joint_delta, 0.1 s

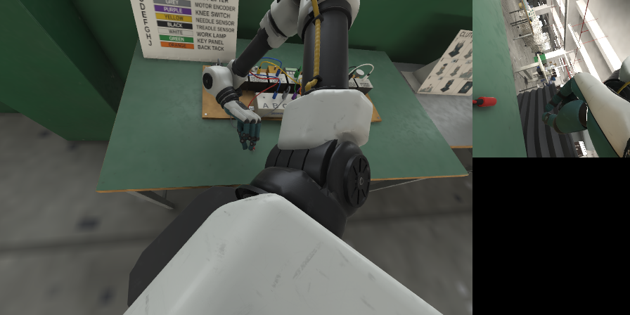R joints -46 125 105 -36 98 -17, 191 -294 91, -55 52 -65, -83 -26 49, 0, tips 15 38 125, 16 56 126, 7 43 75, -10 40 66, -21 39 60. Torso joints 214. Base. Head -50 60. Camera 108 -56 524, 18 -38 -91, -76 -64 12

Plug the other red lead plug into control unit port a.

R534472502414512427500t500500500i500500500m500500500r500499499l500501499 B500500500 E500500
